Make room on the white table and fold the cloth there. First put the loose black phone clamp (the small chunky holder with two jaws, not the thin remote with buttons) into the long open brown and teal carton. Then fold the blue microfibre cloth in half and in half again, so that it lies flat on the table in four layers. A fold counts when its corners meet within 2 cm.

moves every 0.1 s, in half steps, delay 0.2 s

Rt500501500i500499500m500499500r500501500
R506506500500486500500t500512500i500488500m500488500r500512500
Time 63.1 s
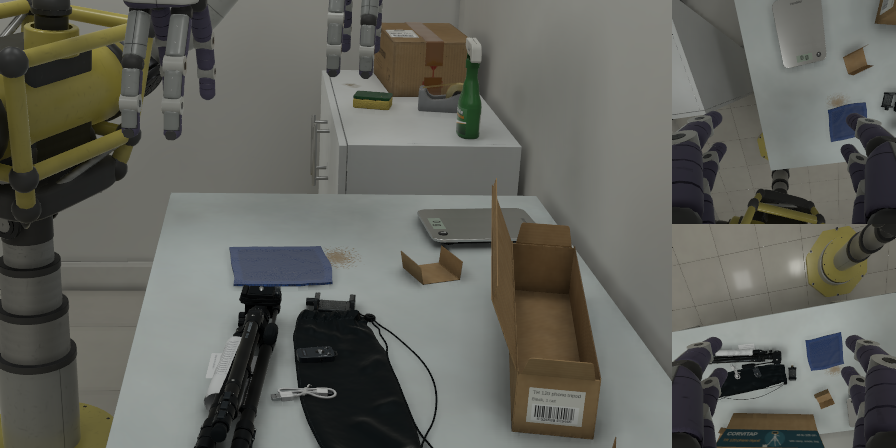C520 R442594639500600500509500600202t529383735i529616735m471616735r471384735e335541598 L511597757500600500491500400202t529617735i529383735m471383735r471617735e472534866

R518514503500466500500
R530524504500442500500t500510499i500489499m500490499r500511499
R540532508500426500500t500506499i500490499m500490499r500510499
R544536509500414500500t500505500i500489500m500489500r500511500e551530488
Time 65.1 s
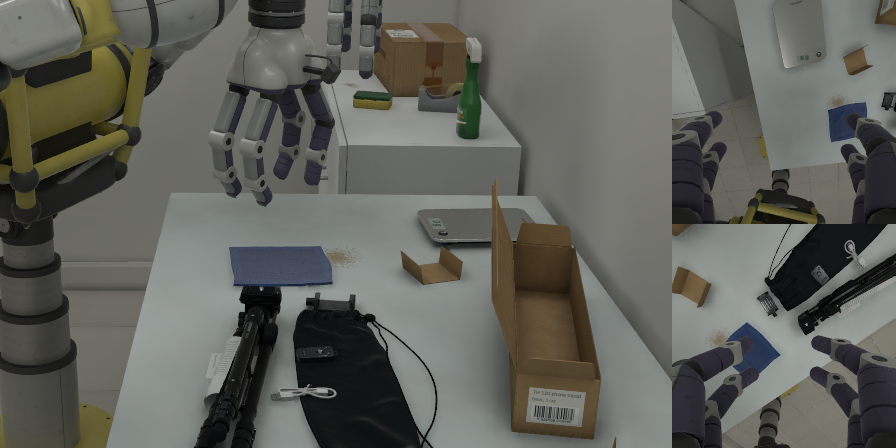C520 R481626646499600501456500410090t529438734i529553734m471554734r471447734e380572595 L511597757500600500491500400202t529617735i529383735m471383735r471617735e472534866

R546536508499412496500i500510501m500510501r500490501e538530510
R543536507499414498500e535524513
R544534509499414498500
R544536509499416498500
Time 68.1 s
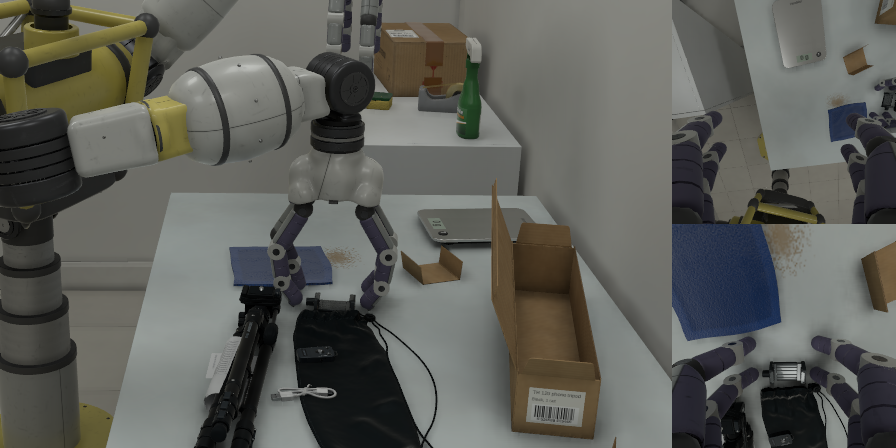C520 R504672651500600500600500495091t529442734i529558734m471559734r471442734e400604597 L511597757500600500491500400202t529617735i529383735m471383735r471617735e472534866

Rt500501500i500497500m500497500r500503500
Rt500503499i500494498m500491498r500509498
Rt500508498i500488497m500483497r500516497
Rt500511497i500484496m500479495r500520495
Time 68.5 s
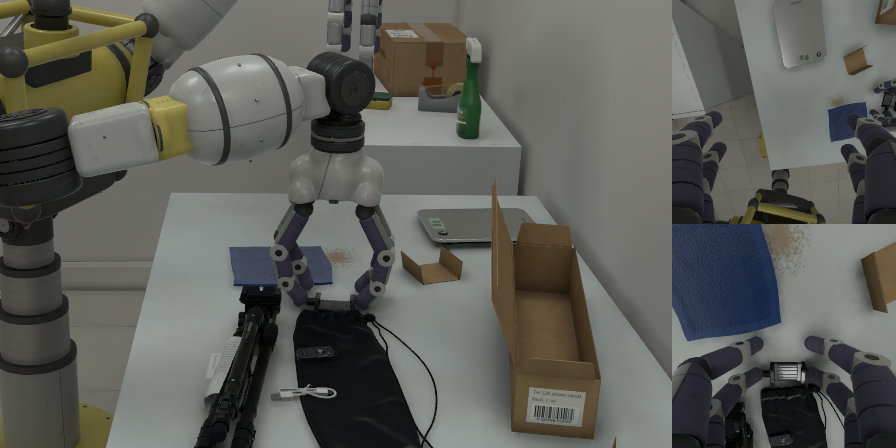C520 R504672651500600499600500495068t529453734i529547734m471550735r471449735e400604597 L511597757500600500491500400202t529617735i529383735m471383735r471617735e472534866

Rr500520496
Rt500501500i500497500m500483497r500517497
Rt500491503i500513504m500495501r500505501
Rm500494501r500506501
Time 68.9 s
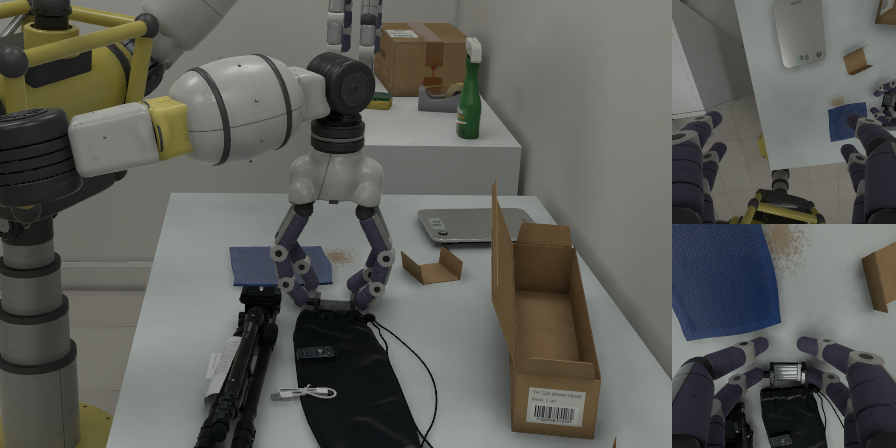C520 R504672651500600499600500495042t529464731i529531730m471549734r471451734e400604597 L511597757500600500491500400202t529617735i529383735m471383735r471617735e472534866

Rr500508501
Rm500492500r500509500
Rm500491499r500510499
Rm500490499r500510499
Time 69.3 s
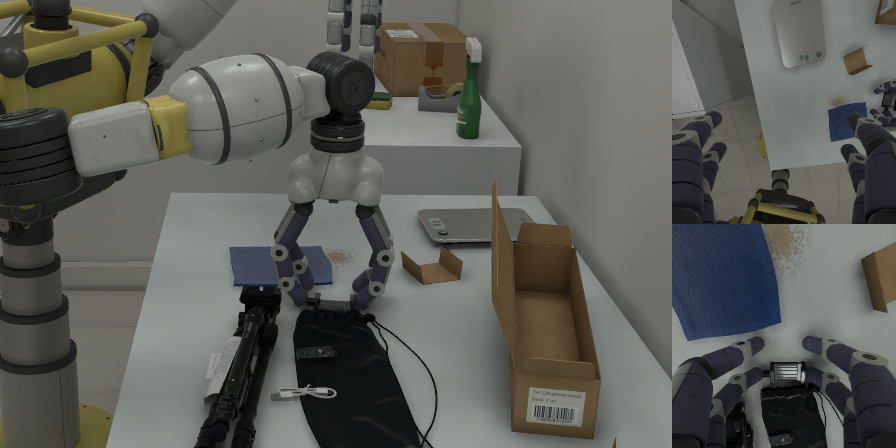C520 R504671651500600499600500495064t529455734i529544734m471550735r471450736e401604597 L511597757500600500491500400202t529617735i529383735m471383735r471617735e472534866

R499494498m500489498r500511498
R499468498m500488498r500512498
R502436499501506498500m500487498r500513498e495466505
R506412500500516494500r500514497e494454508
R514408498500526492500m500486497r500515497e495450512
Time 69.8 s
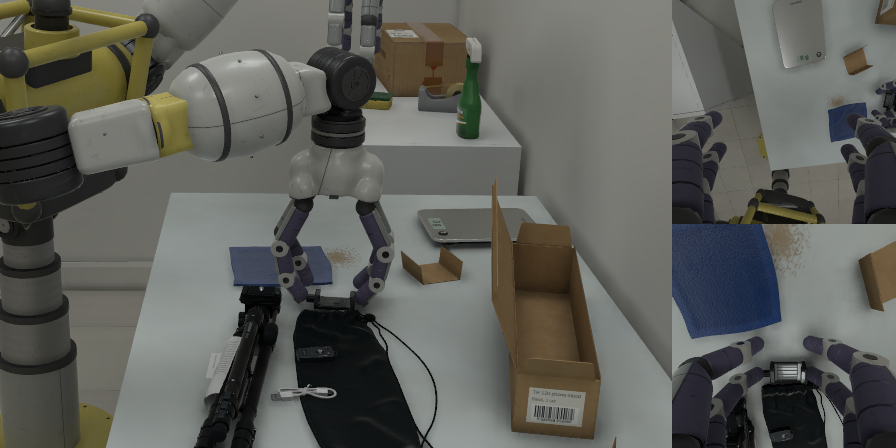C520 R504668651500600500600500494064t529455734i529544734m471550736r471450736e400603597 L511597757500600500491500400202t529617735i529383735m471383735r471617735e472535866

R526418495499532490500m500485497r500516497
R537428492501534489500m500484497r500516497
R543434490501536487500m500483496r500517496
R549432489501536487500m500482496r500518496
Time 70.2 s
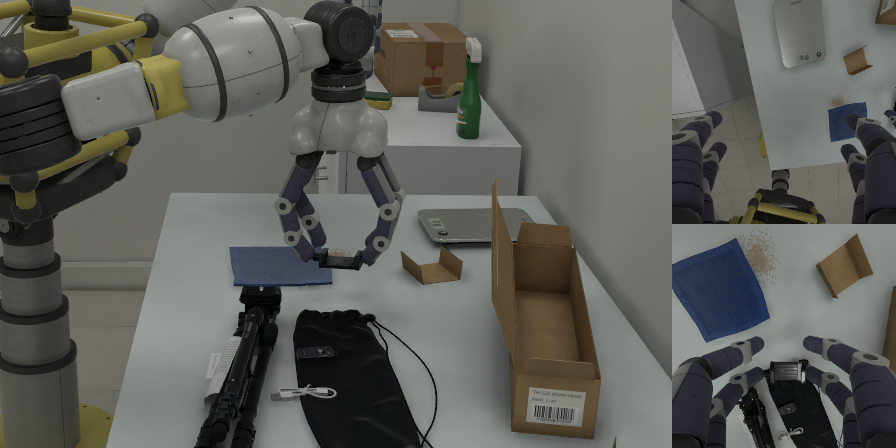C520 R509648650507600499596493473064t529455734i529545734m471549736r471451736e400592600 L511597757500600500491500400202t529617735i529383735m471383735r471617735e472535866

R549434490500536485500m500481496r500519496
R549436490502536485500r500520496
R549434489502536485500m500480495
R549436489504534484500m500479495r500521495
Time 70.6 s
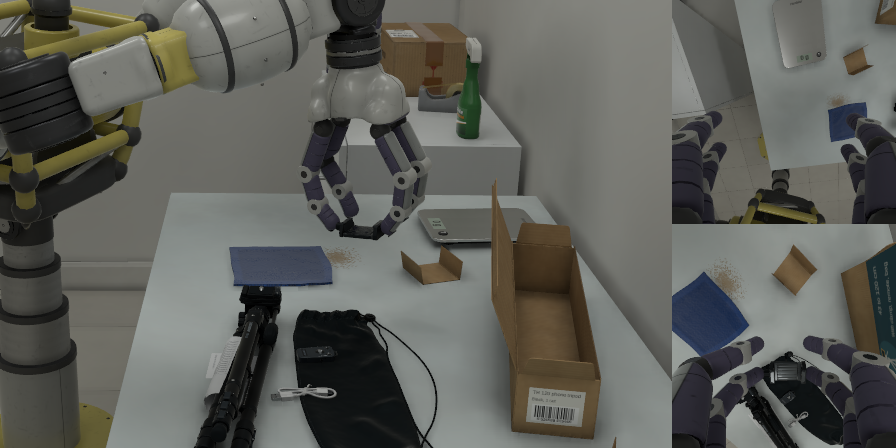C520 R519635648515599498584487448064t529455734i529545734m471549735r471451735e403586606 L511597757500600500491500400202t529617735i529383735m471383735r471617735e472535866

R549436490504534484500m500478495r500522495
R551438490504534484500
R557440490506536484500m500477494r500524494e511466532
R561448489506534484500m500476494e513472534
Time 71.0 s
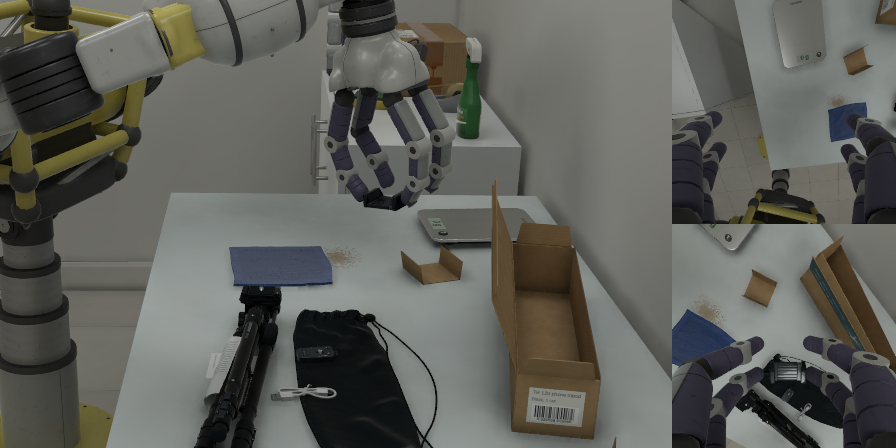C520 R528623646522598498570483430064t529455734i529545734m471549735r471451735e405581610 L511597757500600500491500400202t529617735i529383735m471383735r471617735e472535866

R565452488506534484500m500475494r500525494
R572462488506534484500r500526493
R575470487505534482500m500474493
R577476487507534481500m500473493r500527493
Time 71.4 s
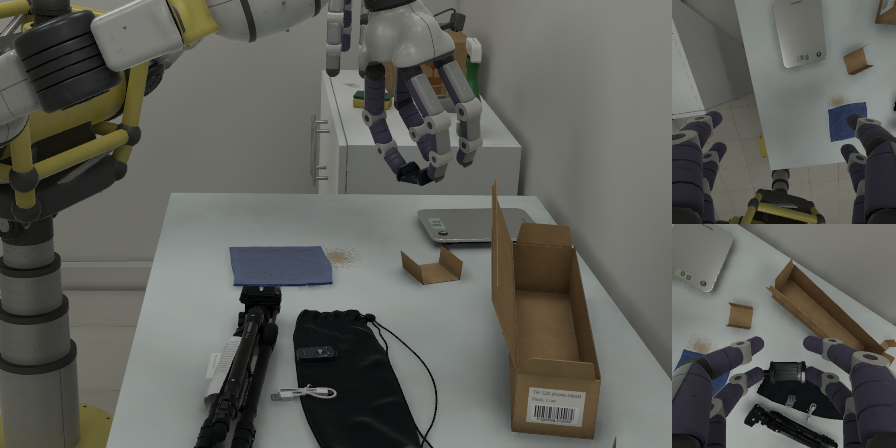C520 R543611644530595497546483413064t529455734i529545734m471549735r471451735e411575622 L511597757500600500491500400202t529617735i529383735m471383735r471617735e472534866

R580482488507534481500r500528493
R582490490509534481500m500472492
R582494490509534481500m500471492r500529492
R584502487509534481500m500470492r500530492
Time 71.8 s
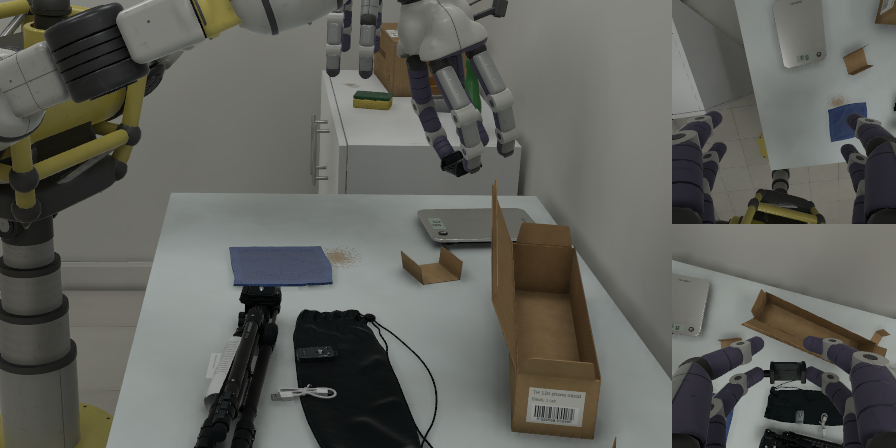C520 R559607641538592496522487403064t529455734i529545734m471549735r471451735e419575634 L511597757500600500491500400202t529617735i529383735m471383735r471617735e472534866

R582514490510534483500
R574538490510532483500m500469491r500531491
R564556491509532481500m500468491r500532491
R553568489508524483500
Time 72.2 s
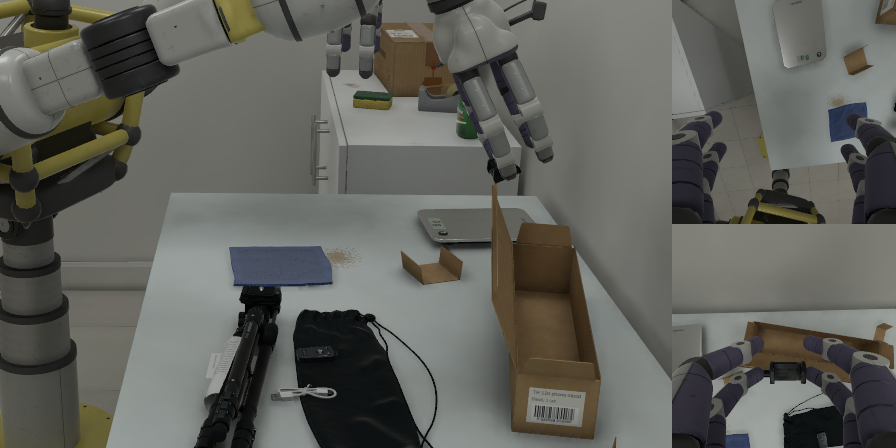C520 R575610639545589495498496400064t529455734i529545734m471549735r471451735e427579649 L511597757500600500491500400202t529617735i529383735m471383735r471617735e472534866

R542572493m500467491r500533491
R530558496r500534490
R518540497m500466490
R508516498m500465490r500535490
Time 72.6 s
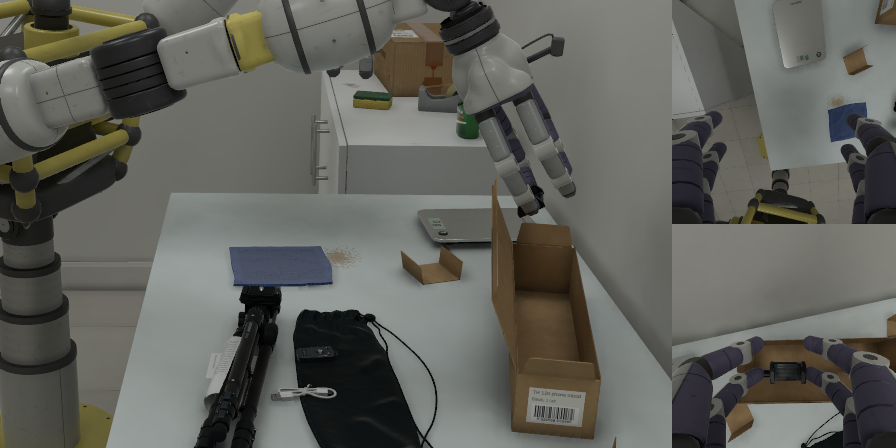C520 R583622638550586494486501401064t529455734i529545734m471549735r471451735e429585646 L511597757500600500491500400202t529617735i529383735m471383735r471617735e472534866

R502506499499500498500m500464490r500536490
Rr500536489
Rm500463489r500537489
R500500500m500462489
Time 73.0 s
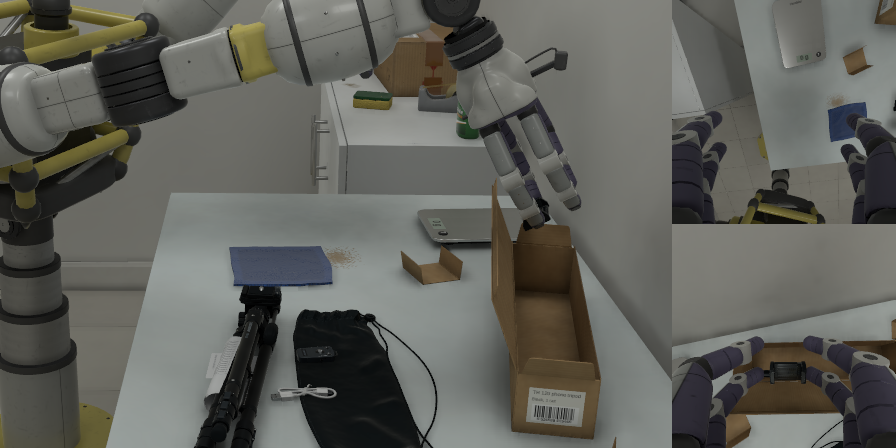C520 R585625638551586493486500401064t529455734i529545734m471549735r471451735e429588644 L511597757500600500491500400202t529617735i529383735m471383735r471617735e472534866

Rr500538488
R505514496m500461488r500539488
R515542494m500460488
R523568494r500540488
R525574493m500459487
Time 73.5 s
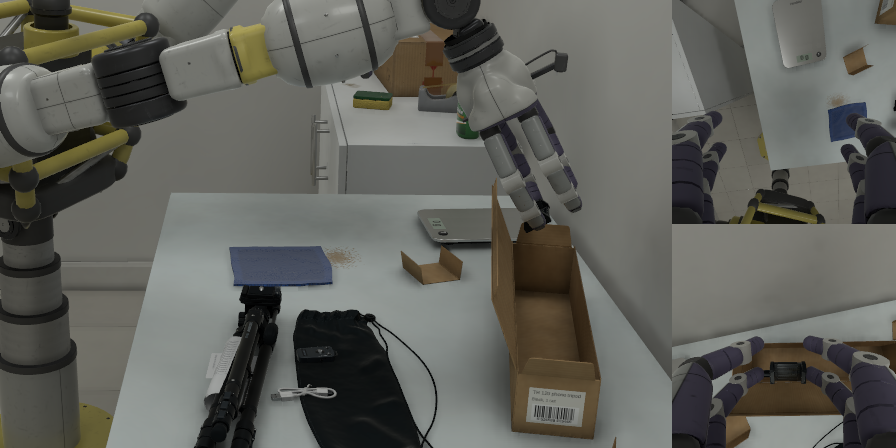C520 R586627637551586493486500401064t529455734i529545734m471549735r471452735e429588644 L511597757500600500491500400202t529617735i529383735m471383735r471617735e472534866

R525566493499498498500r500541487
R523554494m500458487
R521552494m500457486r500542486
R522550498r500543486
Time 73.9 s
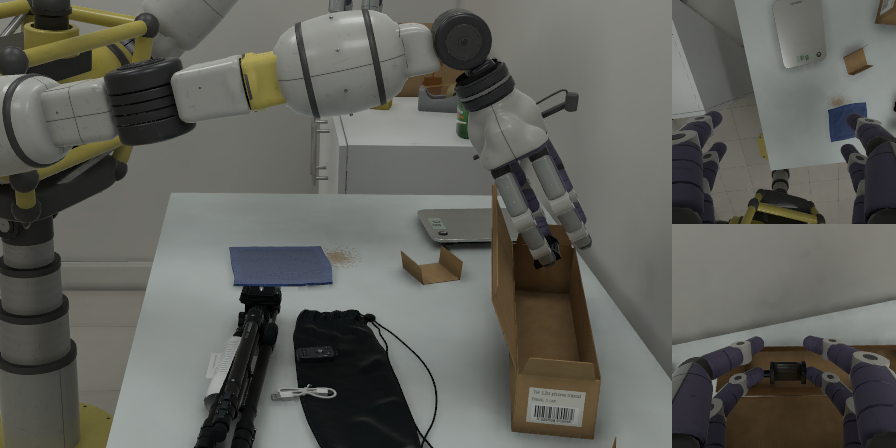C520 R591642636551586494488501401064t529455734i529545734m471549735r471452735e433597647 L511597757500600500491500400202t529617735i529383735m471383735r471617735e472534866

R520544499m500456486
R516536498m500455486r500544486
R512526499
R510522497m500454485r500545485
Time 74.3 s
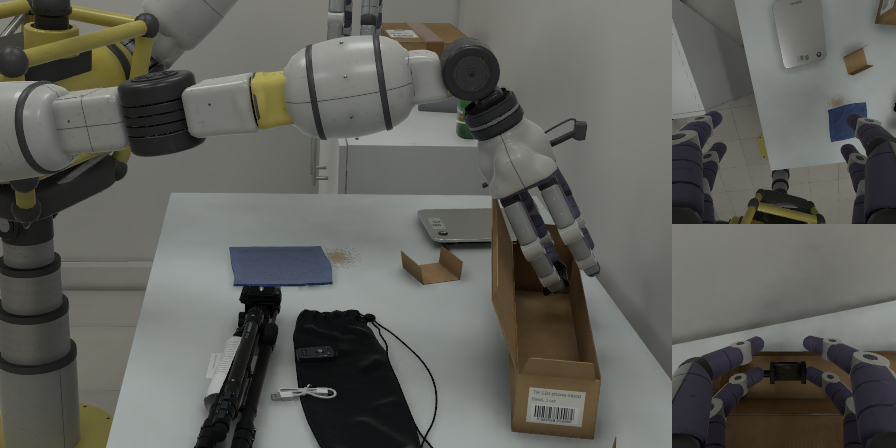C520 R595651635551586495488501401064t529455734i529545734m471549735r471452735e436602652 L511597757500600500491500400202t529617735i529383735m471383735r471617735e472534866

R508514500
Rm500453484r500546485
R499498498m500452484
Rr500547484
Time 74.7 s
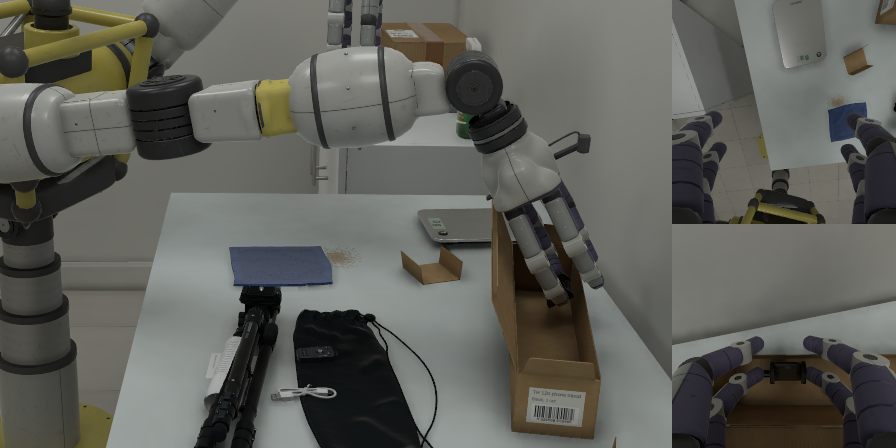C520 R596655635552586494488501401064t529455734i529545734m471549735r471452735e438604657 L511597757500600500491500400202t529617735i529383735m471383735r471617735e472534866

Rm500451483
Rr500548484
Rm500450483r500549483
hold
Rt500487500i500513500m500462486r500537487
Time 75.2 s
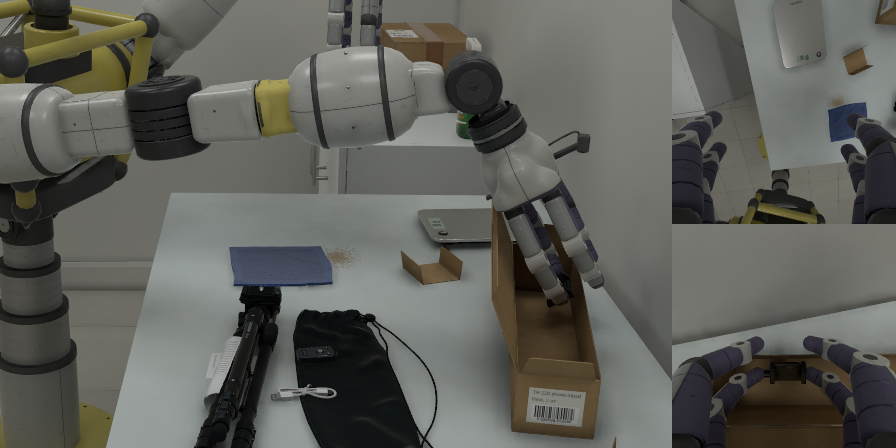C520 R596655635552585494487500401064t529455734i529545734m471549735r471452735e438604656 L511597757500600500491500400202t529617735i529383735m471383735r471617735e472534866

Rm500464487r500535488
Rm500465488r500533488
Rm500467489r500532489
Rm500469490r500530490
Rm500471490r500529491
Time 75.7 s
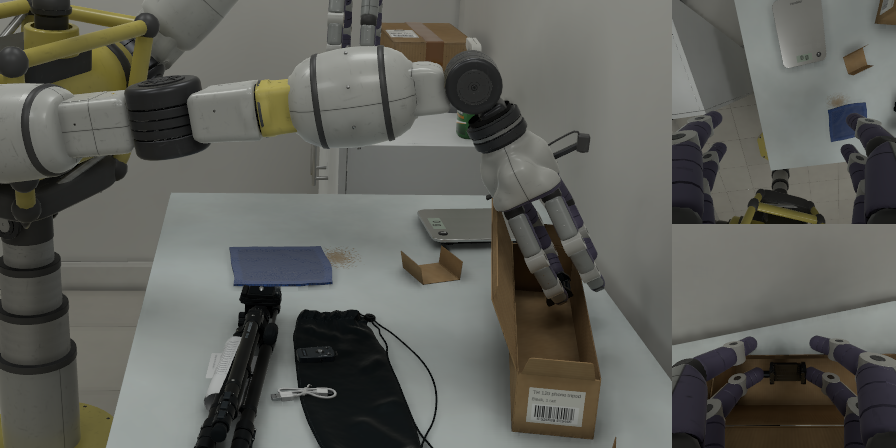C520 R596655635552585494488500401088t529443734i529556734m471548734r471451734e438604656 L511597757500600500491500400202t529617735i529383735m471383735r471617735e472534866

Rm500473491r500528492
Rm500475493r500526493
Rm500476494r500525494
Rm500478495r500523495
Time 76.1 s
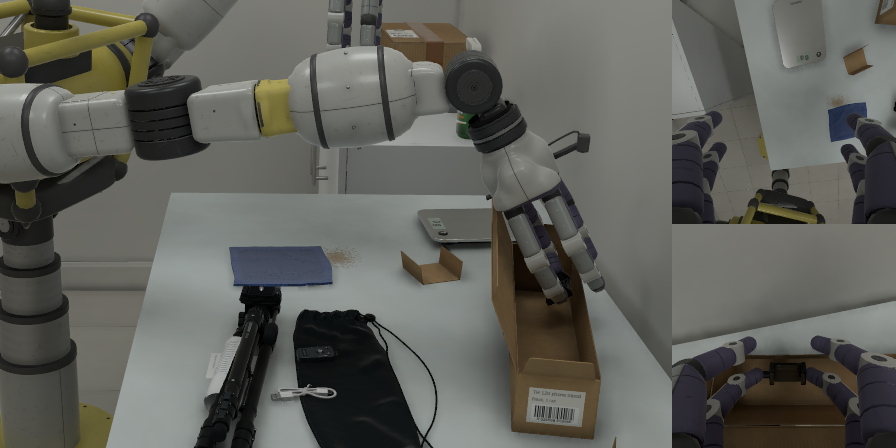C520 R596655635552585494488500401089t529442734i529557734m471549732r471451733e438604656 L511597757500600500491500400202t529617735i529383735m471383735r471617735e472534866

Rm500480495r500521495
Rm500482496r500520496
Rm500483497r500518496
Rm500485498r500517497
Rm500486498r500515497
Rm500487498r500513498
Rm500489499r500511499
Rm500490499r500510499
Rm500492499r500508499
Rm500493499r500506499
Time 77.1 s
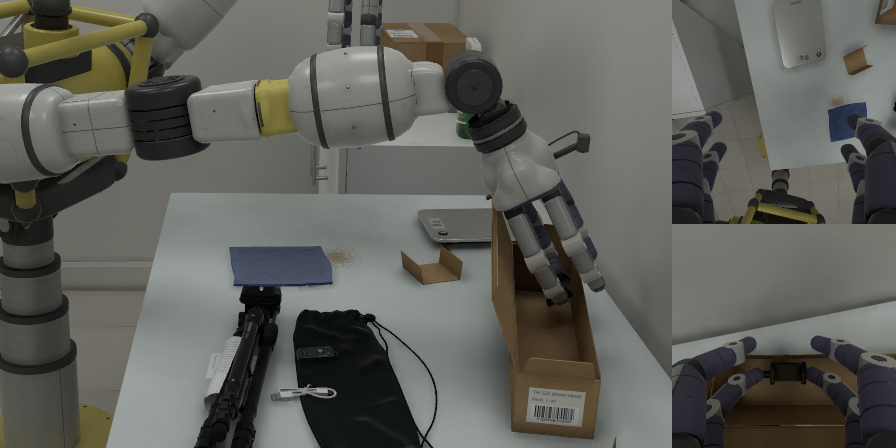C520 R596655635552585494487500401089t529442734i529557734m471550734r471451733e438604656 L511597757500600500491500400202t529617735i529383735m471383735r471617735e472534866

Rm500495499r500505499
Rm500496500r500503500
Rm500498500r500502500
Rm500499500r500501500
Rm500501500r500499500
Rm500501500r500498500
Rm500502500r500497500
Rm500504500r500496500
Rm500505500r500495500
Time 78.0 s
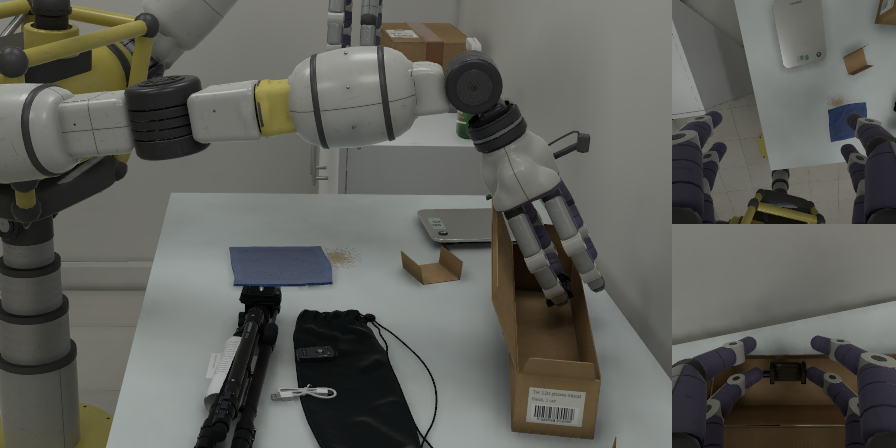C520 R596655635552585494488500401089t529442734i529557734m471552734r471448734e438604656 L511597757500600500491500400202t529617735i529383735m471383735r471617735e472534866

Rm500505500
hold
hold
R494474502
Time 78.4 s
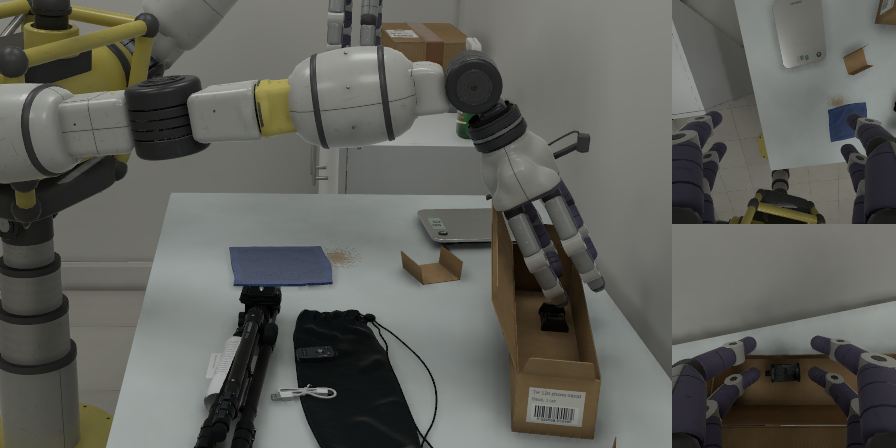C520 R596655635552585494487500401089t529442734i529557734m471557734r471443734e438604656 L511597757500600500491500400202t529617735i529383735m471383735r471617735e472534866

R486444502t500506500i500494500m500494500r500505500
R471412502t500512500i500488500m500488500r500511500
R460400505t500512500i500488500r500511500
R457394504t500512500i500488500m500489500r500511500
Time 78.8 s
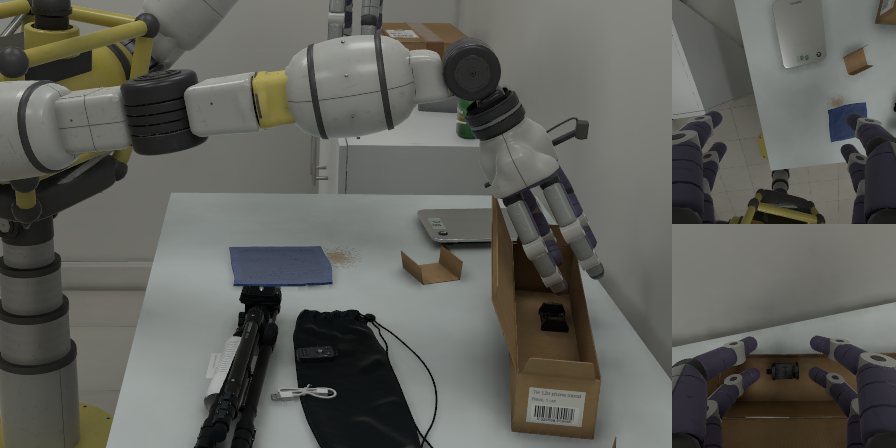C520 R594645636552585493487500401078t529448734i529552734m471552734r471448734e435599652 L511597757500600500491500400202t529617735i529383735m471383735r471617735e472534866

R457396508t500512500i500488500m500489500r500511500
R453396509t500511500i500489500m500489500r500511500
R447400513t500505500i500496500m500496500r500509500
R437412520502498506500t500503500i500496500m500496500r500504500
